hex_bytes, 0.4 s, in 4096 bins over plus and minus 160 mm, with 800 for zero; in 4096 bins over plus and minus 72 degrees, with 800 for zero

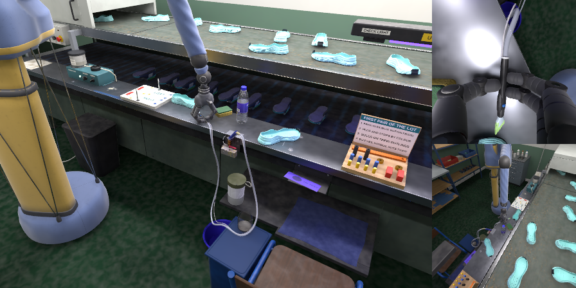R -62 810 1470, -1 100 0, -90 -1 -44, 7, tips 0 -17 157, 15 13 159, -15 12 160. Base. Camera 1562, 0 55 83, 100 -1 0

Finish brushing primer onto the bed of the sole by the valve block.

70B7BE5BF81F8897A9FFF800800800800800800800800800800800800
